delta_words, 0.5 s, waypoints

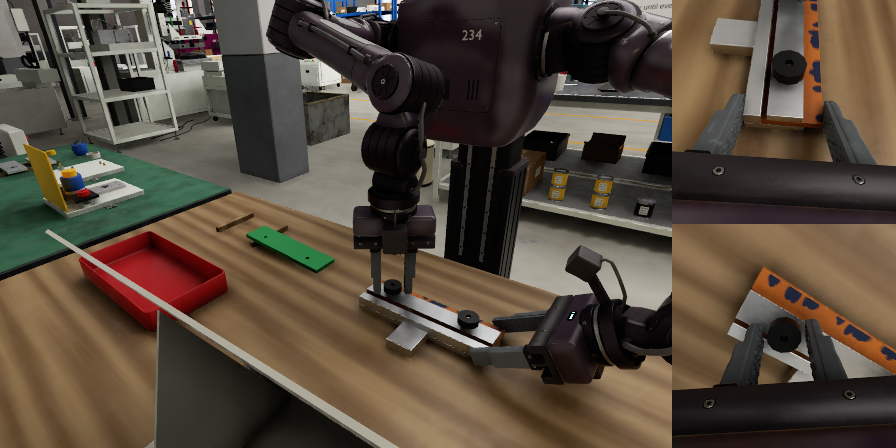R 67 348 503, 0 100 0, 100 0 -7, 35. L 184 371 401, -64 52 56, 65 0 76, 63. Base. Camera 1240, -2 43 90, 100 5 0

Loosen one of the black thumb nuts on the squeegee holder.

R left 1 up 1 cw 27 close 23 L left 1 away 1 tipaway 0 close 15 B500500500
